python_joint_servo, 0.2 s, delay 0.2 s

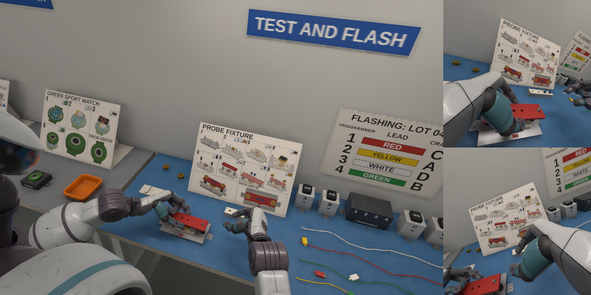R joints 21 45 -6 130 51 -49 61, 596 -172 130, 14 78 -61, 98 -18 1, 15, tips 22 33 153, 23 83 155, 9 54 93. L joints 25 31 -28 131 20 -52 75, 563 6 62, 16 -78 -61, -98 -20 0, 22, tips 21 -28 153, 22 -87 155, 9 -56 79. Torso joints 460. Camera 50 -398 858, 72 37 -59, 49 -87 4
right.servo_j([0.371, 0.777, -0.108, 2.269, 0.887, -0.861, 1.066])
right.gripper.move(0.015)
right.move_thumb(0.022, 0.033, 0.153)
right.move_index(0.023, 0.083, 0.155)
right.move_middle(0.009, 0.054, 0.093)
left.servo_j([0.428, 0.541, -0.481, 2.286, 0.343, -0.903, 1.309])
left.gripper.move(0.022)
left.move_thumb(0.021, -0.028, 0.153)
left.move_index(0.022, -0.087, 0.155)
left.move_middle(0.009, -0.056, 0.079)
torso.move(0.460)

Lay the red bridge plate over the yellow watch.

right.servo_j([0.388, 0.785, -0.115, 2.244, 0.898, -0.856, 1.049])
right.move_index(0.023, 0.083, 0.154)
left.servo_j([0.425, 0.539, -0.482, 2.282, 0.341, -0.898, 1.307])
left.gripper.move(0.007)
left.move_thumb(0.022, -0.036, 0.152)
left.move_index(0.023, -0.079, 0.154)
left.move_middle(0.009, -0.055, 0.079)
